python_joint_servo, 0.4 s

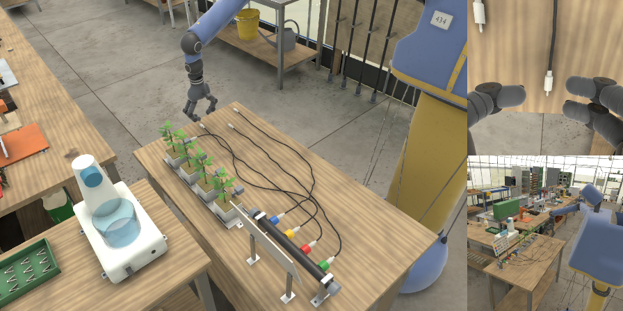R joints 89 69 -114 79 -65 4 100, 698 -734 919, 0 0 -100, 100 3 0, 40, tips 0 -32 158, 15 31 160, -15 31 160. Torso joints 869. Base. Camera 1276 453 1849, -38 -63 -67, -81 58 -8
arm.servo_j([1.562, 1.204, -1.996, 1.384, -1.141, 0.067, 1.738])
arm.gripper.move(0.040)
arm.move_thumb(0.000, -0.032, 0.158)
arm.move_index(0.015, 0.031, 0.160)
arm.move_middle(-0.015, 0.031, 0.160)
torso.move(0.869)
base.move(0.000, 0.000, 0.000)

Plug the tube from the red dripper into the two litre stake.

arm.servo_j([1.555, 1.209, -1.993, 1.383, -1.130, 0.069, 1.738])
arm.move_thumb(0.000, -0.032, 0.159)
